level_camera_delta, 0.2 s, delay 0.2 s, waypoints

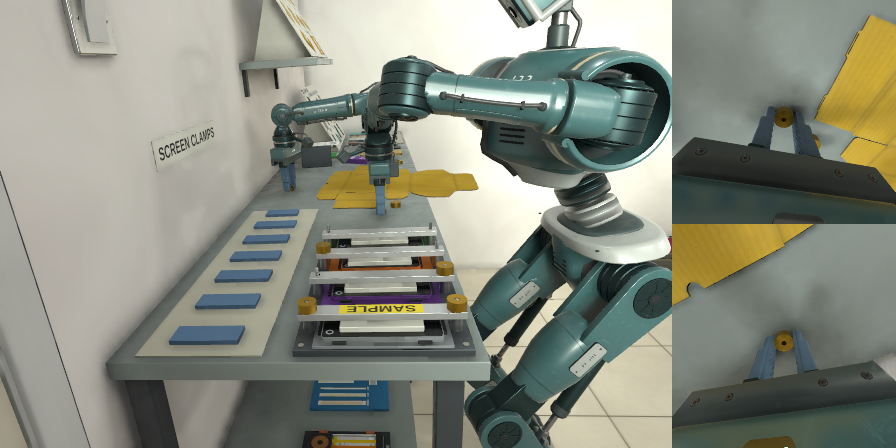R -161 331 1294, 0 100 0, -34 1 -94, 25. L 87 330 1024, 1 100 1, 8 -1 100, 25. Base. Camera 343, -2 34 94, 100 7 0

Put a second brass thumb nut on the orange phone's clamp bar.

R517476444499499500489 L503433490500500499488 B500500500
